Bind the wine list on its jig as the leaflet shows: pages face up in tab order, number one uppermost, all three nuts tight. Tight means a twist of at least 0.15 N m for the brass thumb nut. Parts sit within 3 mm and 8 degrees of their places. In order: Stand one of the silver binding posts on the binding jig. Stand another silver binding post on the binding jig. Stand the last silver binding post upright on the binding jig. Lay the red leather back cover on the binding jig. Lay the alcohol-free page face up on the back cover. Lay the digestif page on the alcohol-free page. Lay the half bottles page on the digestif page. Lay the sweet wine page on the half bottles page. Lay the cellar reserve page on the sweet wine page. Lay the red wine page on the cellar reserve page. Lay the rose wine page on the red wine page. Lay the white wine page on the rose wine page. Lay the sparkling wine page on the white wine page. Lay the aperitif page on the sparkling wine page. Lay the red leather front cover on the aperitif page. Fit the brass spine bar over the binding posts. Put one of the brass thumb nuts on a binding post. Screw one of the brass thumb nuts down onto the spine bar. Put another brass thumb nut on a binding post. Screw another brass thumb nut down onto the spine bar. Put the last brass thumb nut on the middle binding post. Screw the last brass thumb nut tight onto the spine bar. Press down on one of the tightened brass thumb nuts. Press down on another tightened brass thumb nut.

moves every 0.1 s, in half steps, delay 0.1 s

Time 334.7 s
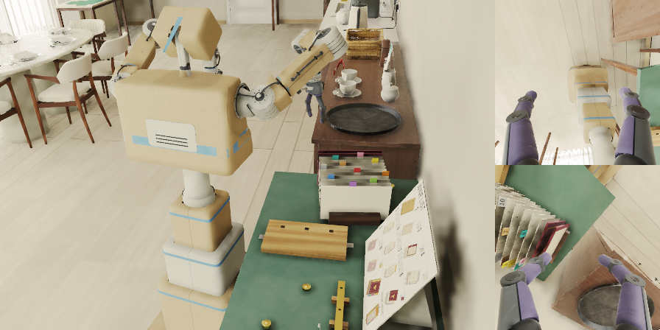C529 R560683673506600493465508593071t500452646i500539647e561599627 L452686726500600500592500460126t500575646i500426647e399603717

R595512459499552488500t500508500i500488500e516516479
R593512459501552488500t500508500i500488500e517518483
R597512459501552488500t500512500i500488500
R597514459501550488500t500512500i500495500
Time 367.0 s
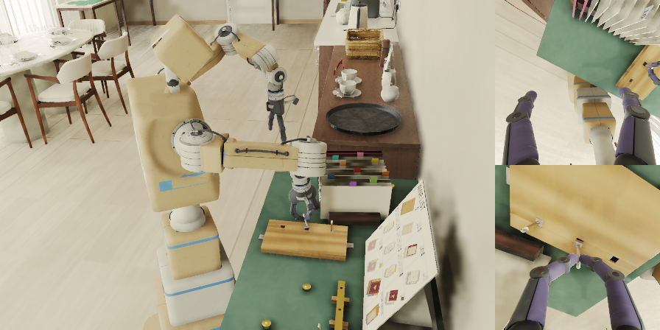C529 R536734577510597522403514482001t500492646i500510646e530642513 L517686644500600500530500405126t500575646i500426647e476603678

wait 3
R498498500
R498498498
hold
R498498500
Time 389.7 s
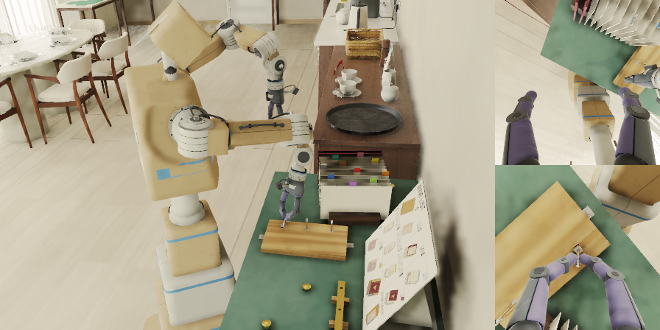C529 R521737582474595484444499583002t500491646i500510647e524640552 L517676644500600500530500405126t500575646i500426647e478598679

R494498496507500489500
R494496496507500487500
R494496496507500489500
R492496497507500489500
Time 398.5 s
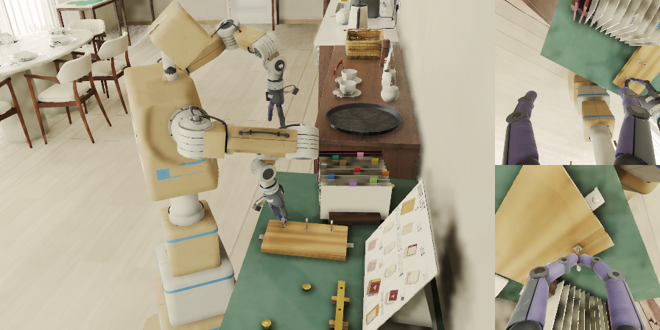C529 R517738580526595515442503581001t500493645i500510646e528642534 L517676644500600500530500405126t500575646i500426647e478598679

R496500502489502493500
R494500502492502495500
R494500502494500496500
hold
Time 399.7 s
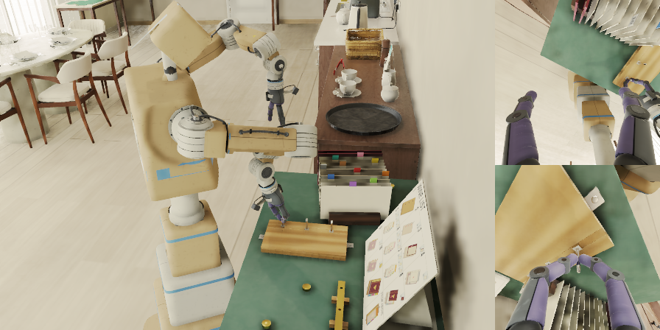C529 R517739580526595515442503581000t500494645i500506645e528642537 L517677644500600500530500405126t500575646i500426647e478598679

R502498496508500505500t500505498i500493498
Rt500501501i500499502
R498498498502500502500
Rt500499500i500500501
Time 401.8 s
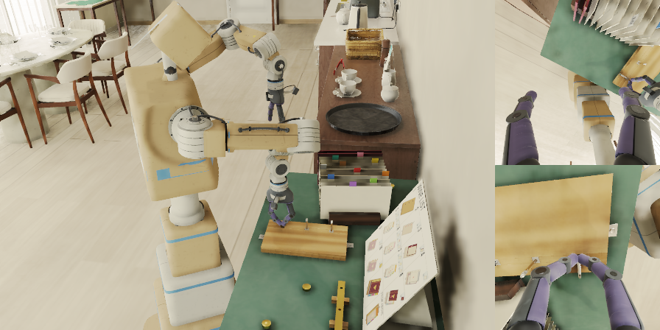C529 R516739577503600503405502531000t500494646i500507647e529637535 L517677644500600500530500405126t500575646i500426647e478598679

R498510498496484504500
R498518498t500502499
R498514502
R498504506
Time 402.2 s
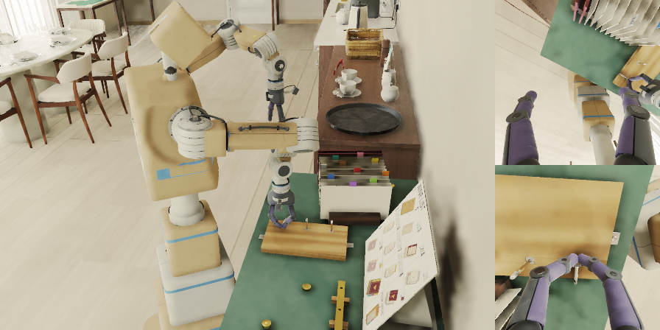C529 R516743577500600500402500521000t500493645i500507646e529638537 L517677644500600500530500405126t500575646i500426647e478598679

R499498508
R498496506
R498494502
R498486498
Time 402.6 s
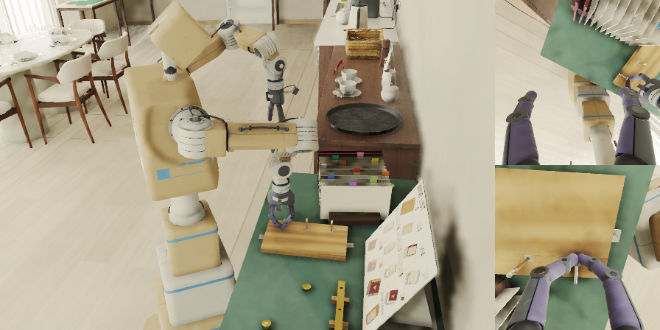C529 R516743578500600500402500521000t500493646i500507646e528638538 L517677644500600500530500405126t500575646i500426647e478598679

R500462498
R498438498
R498434498498500500500
R498442500e502456498
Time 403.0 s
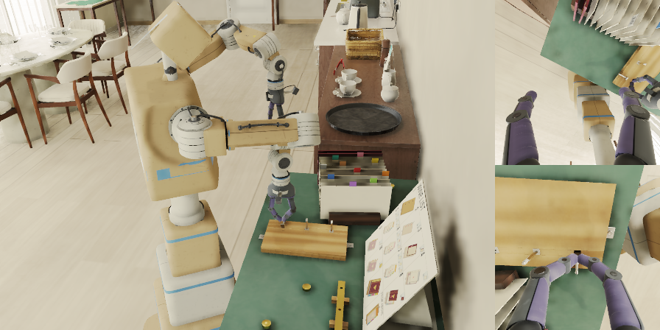C529 R516734578500600501402500521000t500493646i500507646e529633537 L517677644500600500530500405126t500575646i500426647e478598679

R498464500e500470502
hold
R498496500
hold
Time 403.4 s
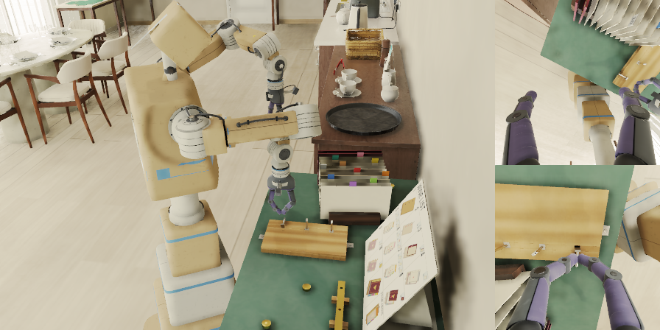C529 R516728578500600500402500521000t500493646i500507646e529627536 L517676644500600500530500405126t500575646i500426647e478598679

B500501501
Ri500497499 B501509509
B504524522
B506538535
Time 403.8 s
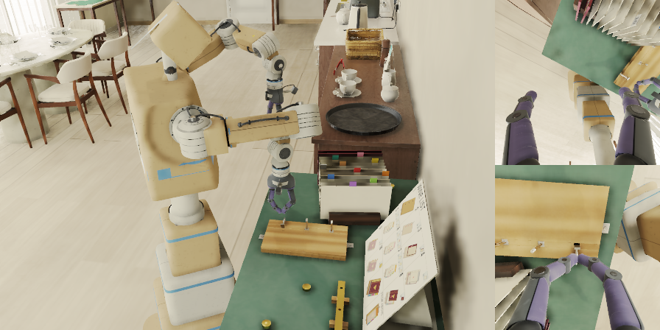C529 R516728581500600500402500520000t500493646i500507646e530627539 L515676647500600501532501405126t500575646i500426647e476598681

B506546542
B506548544
B505542539
B504529527
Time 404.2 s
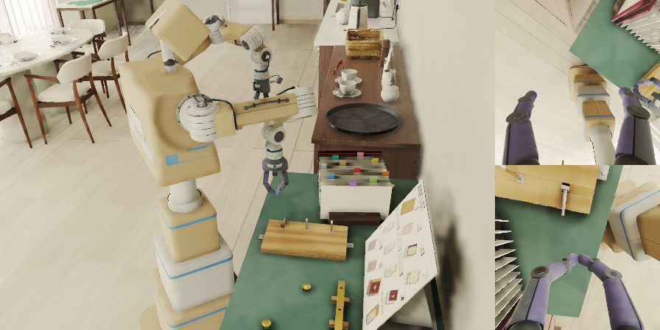C529 R512728613500600499400500507000t500493646i500507646e531627569 L503677678500600500543500410126t500575646i500426647e462598704

hold
R503500488
hold
hold
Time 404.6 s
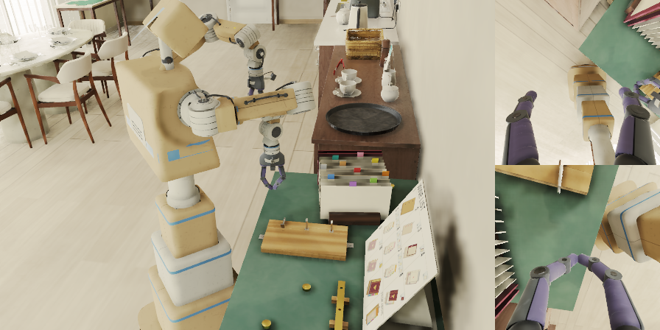C529 R511728618500600500400500504000t500493646i500507646e531627580 L500676683500600500546501411126t500575646i500426647e455598711

hold
hold
hold
hold
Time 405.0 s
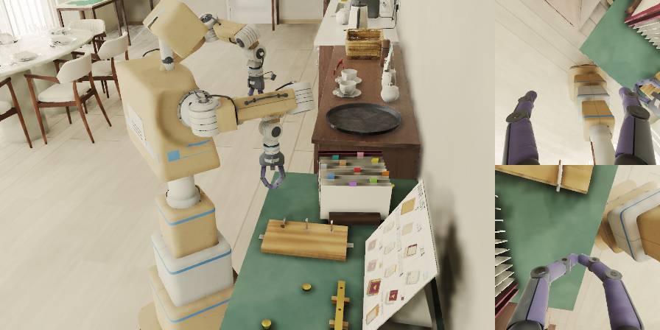C529 R511728620500600500400500504000t500493646i500507646e530627581 L499677685500600500546500411126t500575646i500426647e455598712

R506502477490504503500t500502499
R513510459476508504500t500498499i500501499
R520516442466512504500t500491500i500509500
R525518428458514507500t500487500i500513500
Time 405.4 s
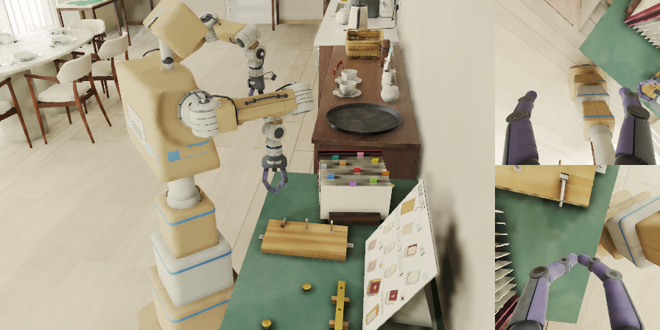C529 R513730613498599489400499508000t500492645i500507646e530628581 L500676684500600500546500411126t500575646i500426647e455598712

R528520422456514505500i500511501
R525520426458512505500
R522516438464510503500t500499500
R515510455472508500500
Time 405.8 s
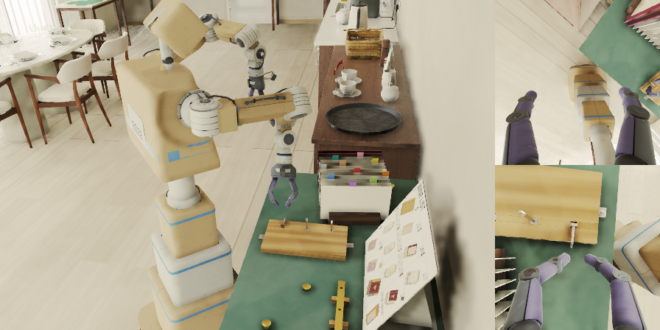C529 R518734597490591460402498519022t500480645i500519647e528633585 L500677684500600500546500411126t500575646i500426647e455598712

R506504473484504499500
Ri500499500
Rt500501501
hold
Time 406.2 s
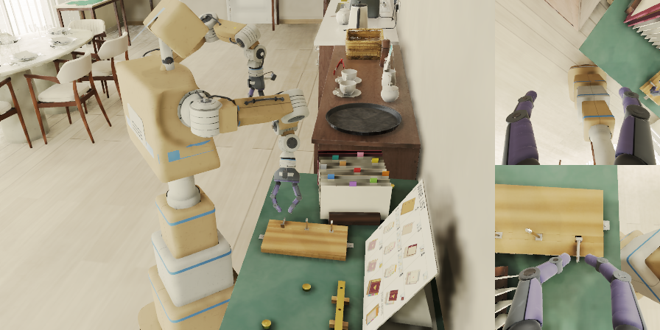C529 R520735592489587451402500522022t500480646i500519647e526636589 L500677684500600500546500411126t500575646i500426647e455598712

hold
hold
R498498502
hold
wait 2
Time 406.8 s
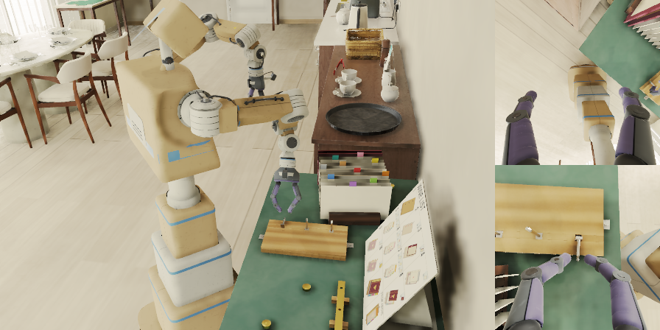C529 R520736592489587451402500521020t500481646i500518647e526636589 L500677684500600500546500411126t500575646i500426647e455598712

R492500476t500506500i500495500
R487504455
R484508443t500506500i500495500
R484510443498502500500t500506500i500495500
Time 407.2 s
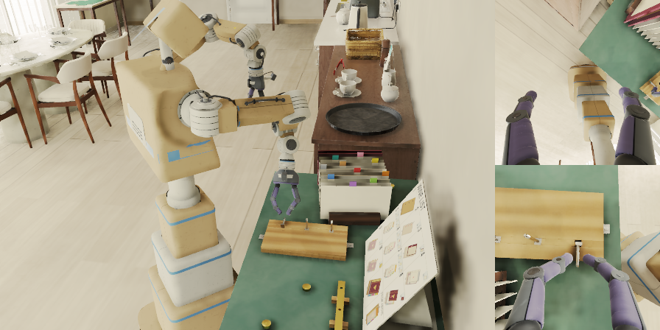C529 R519736588490587452402500521013t500486646i500515647e528636586 L500677684500600500546500411126t500575646i500426647e455598712

R489516455t500506500i500495500e507508481
R492522471t500506500i500495500e501514492
R495524486t500505500i500494500
R496518496i500494500
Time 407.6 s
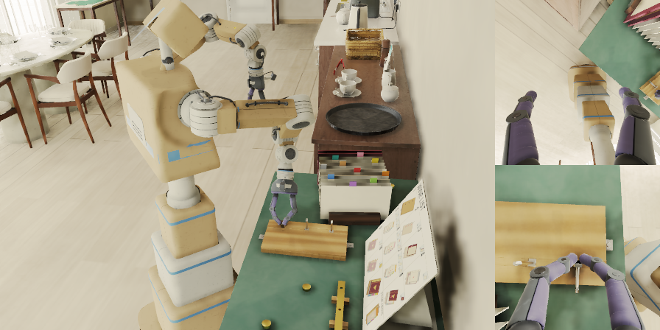C529 R517740578489586451402500522001t500493647i500510647e530638580 L500676684500600500546500411126t500575646i500426647e455598712

R496510502t500504498i500494498
R498502506
R501500510t500506497i500492496
R501500510t500508497i500489495
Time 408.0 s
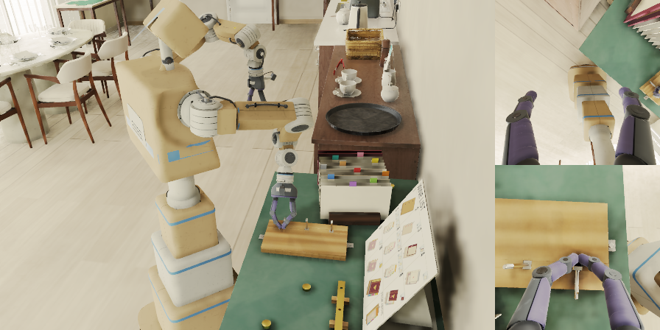C529 R517743578489586451402500522000t500494646i500507647e529641581 L500676684500600500546500411126t500575646i500426647e455598712

hold
Rt500507497
hold
hold
R498484500t500505497i500491496
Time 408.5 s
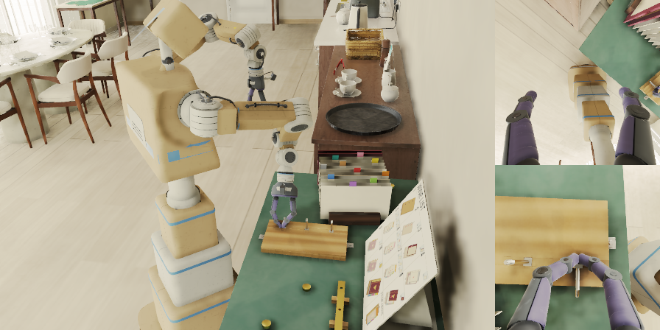C529 R517743579489586450402500522000t500495646i500507647e529641581 L500677684500600500546500411126t500575646i500426647e455598712

R498470502502498500500t500497499i500499498
R504472522t500489500i500508500
R507484544t500487500i500511500
R510494553
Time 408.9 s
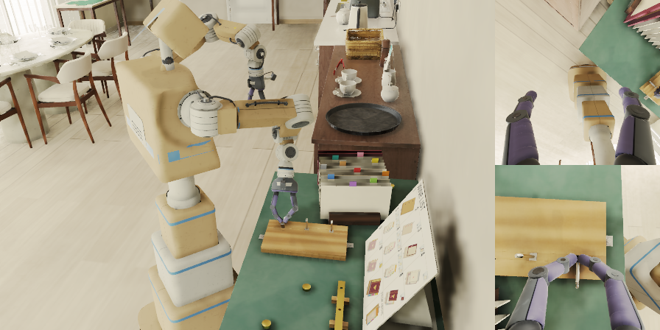C529 R518739583489587451402500521005t500489646i500510646e529638581 L500676684500600500546500411126t500575646i500426647e455598712

R508502554
R505512536
R501520516
R500524504
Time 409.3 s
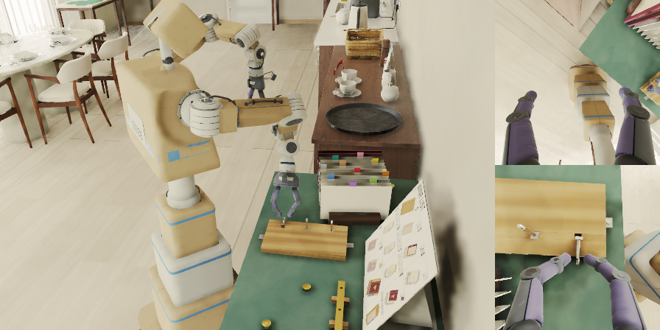C529 R520741592489586451402500521020t500481646i500518647e525640590 L500677684500600500546500411126t500575646i500426647e455598712

R500522500
R498512498
hold
hold
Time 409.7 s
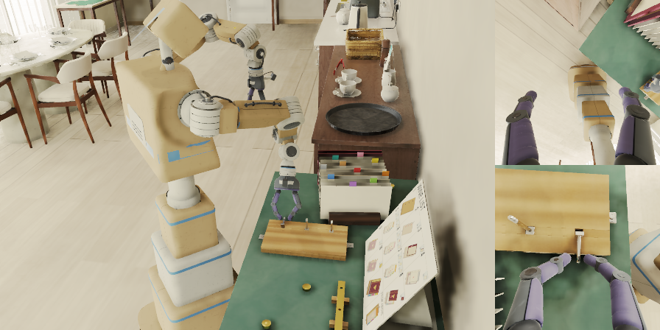C529 R520744592489586451402500521020t500481646i500518646e523643592 L500676684500600500546500411126t500575646i500426647e455598712

hold
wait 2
Rt500504500i500496500
R498498496
Rt500505500i500495500
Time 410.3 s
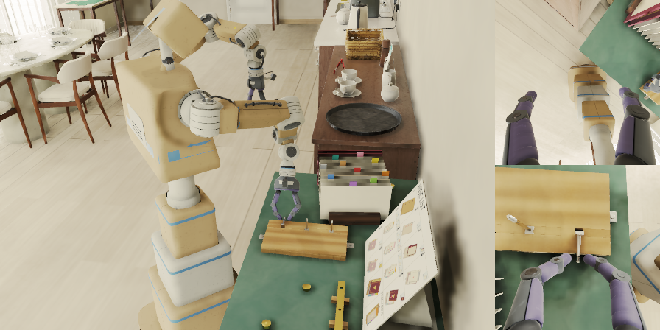C529 R520745592489587451402500521017t500483646i500517647e523643592 L500677684500600500546500411126t500575646i500426647e455598712

Rt500505500i500495500
Rt500505500i500495500
Rt500505500i500495500
R496498496t500505500i500495500
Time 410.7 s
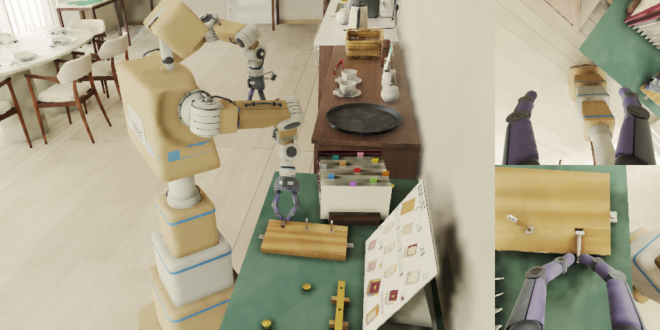C529 R520745592489587451402500521007t500488646i500511647e523643592 L500677684500600500546500411126t500575646i500426647e455598712

Rt500505500i500495500
R496498496t500501499i500498499
Rt500504498i500494497
Rt500507496i500490495
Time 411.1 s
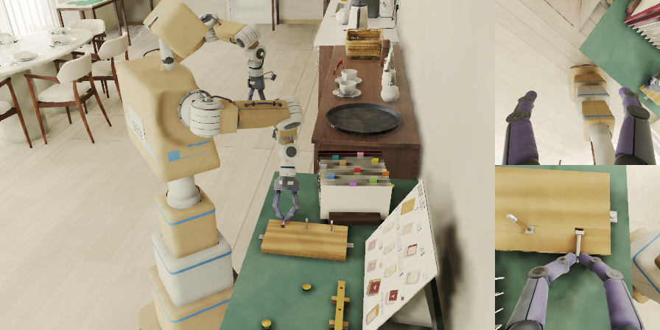C529 R520745593490587451402500521003t500490647i500509647e523643592 L500677684500600500546500411126t500575646i500426647e455598712

hold
hold
hold
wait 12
R496494494508500499500
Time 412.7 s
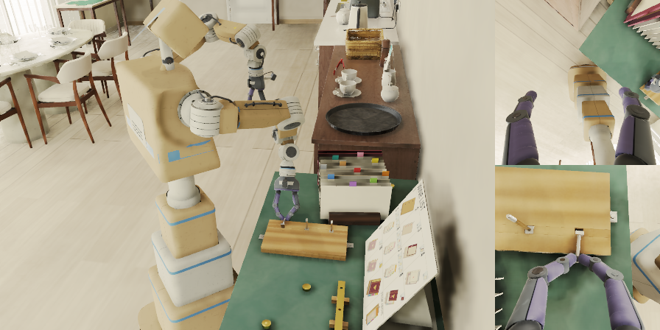C529 R520745592490587451402500521001t500490646i500508646e523644592 L500677684500600500546500411126t500575646i500426647e455598712

R495490492516498499500
R497486488524498496500
R495482486530498496500
R495482488536498495500t500506498i500492497
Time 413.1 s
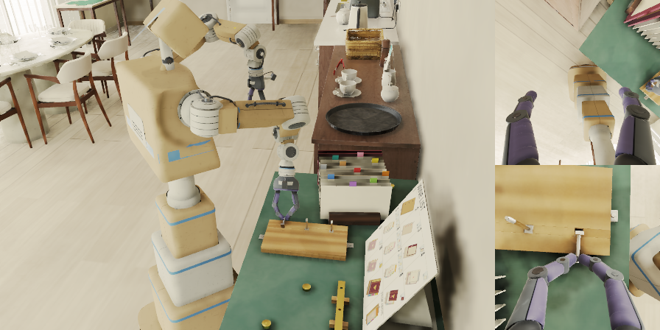C529 R520744592492591460402500520001t500491646i500508646e528640583 L500677684500600500546500411126t500575646i500426647e455598712

R495482490538498495500t500505498i500493497e530484394
R495482488536498495500t500506498i500492497
R495484488538498495500t500505498i500493497
R495486488538498495500i500494498
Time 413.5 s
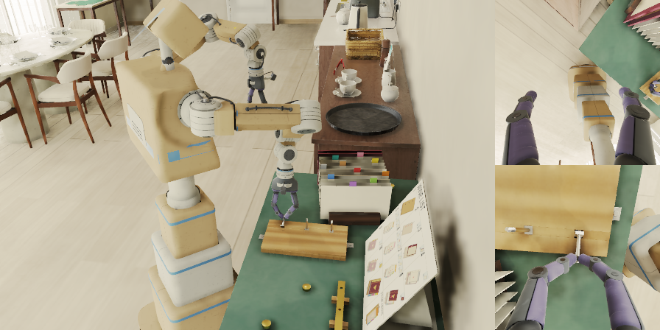C529 R519741590496599485402498518001t500491646i500508646e534636562 L500677684500600500546500411126t500575646i500426647e455598712

R495486486538500493500i500493497e491506380
R493486486538500493500t500506498i500492497e478518369
R493488484537500491500i500491496
R493490484537500491500i500490496
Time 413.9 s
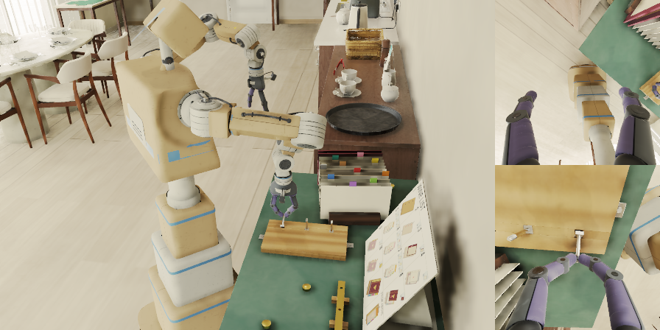C529 R519738588500599513401498517001t500491646i500509647e533637537 L500676684500600500546500411126t500575646i500426647e455598712

R493492484538500493500t500506497
R495492484536500493500
R495494486533500492500
R495494488532500494500
